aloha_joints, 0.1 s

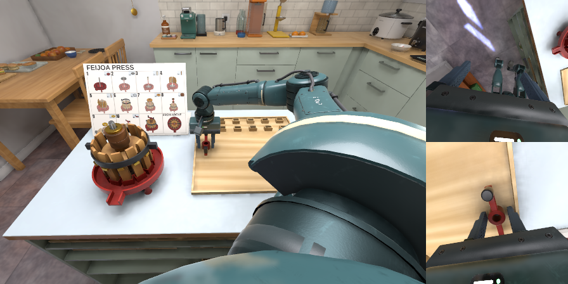R joints 75 69 -91 83 86 -74 -117, 456 -461 23, 0 0 -100, 75 66 0, 44. L joints 133 48 -109 102 -60 98 -128, 413 225 341, 0 0 -100, 0 -100 0, 110. Torso joints 375. Base. Head -50 41. Camera 84 -64 511, 49 -58 -66, -76 -65 0
[2.325, 0.837, -1.901, 1.785, -1.041, 1.713, -2.238, 1.00, 1.303, 1.211, -1.593, 1.452, 1.506, -1.292, -2.035, 0.40, 0.375, 0.000, 0.000, 0.000, -0.869, 0.717]

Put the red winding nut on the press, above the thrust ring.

[2.325, 0.837, -1.901, 1.786, -1.041, 1.713, -2.238, 1.00, 1.302, 1.214, -1.592, 1.455, 1.507, -1.288, -2.037, 0.40, 0.375, 0.000, 0.000, 0.000, -0.867, 0.717]
